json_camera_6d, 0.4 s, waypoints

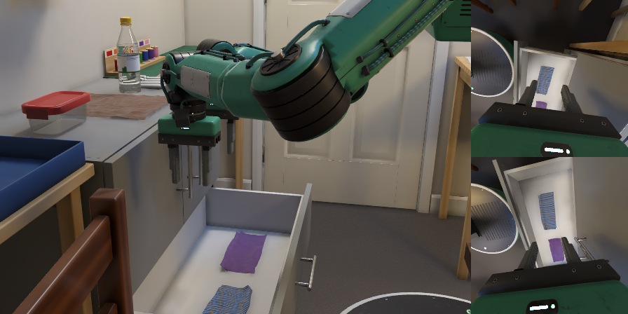R -42 -23 1235, 1 95 32, -97 -7 22, 50. L -87 40 1049, 1 95 31, -97 -6 21, 51. Base. Camera 1127, 0 -95 -32
{"right": {"position": [-0.042, -0.023, 1.235], "rotation": [-0.232, 0.315, -0.920, -0.973, -0.069, 0.221], "gripper": 0.050}, "left": {"position": [-0.087, 0.040, 1.049], "rotation": [-0.224, 0.308, -0.925, -0.975, -0.063, 0.215], "gripper": 0.051}, "base": [0.000, 0.000, 0.000]}

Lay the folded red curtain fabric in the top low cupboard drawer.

{"right": {"position": [-0.042, -0.118, 1.203], "rotation": [-0.232, 0.315, -0.920, -0.973, -0.070, 0.221], "gripper": 0.050}, "left": {"position": [-0.088, -0.055, 1.017], "rotation": [-0.224, 0.308, -0.925, -0.975, -0.064, 0.214], "gripper": 0.051}, "base": [0.000, 0.000, 0.000]}
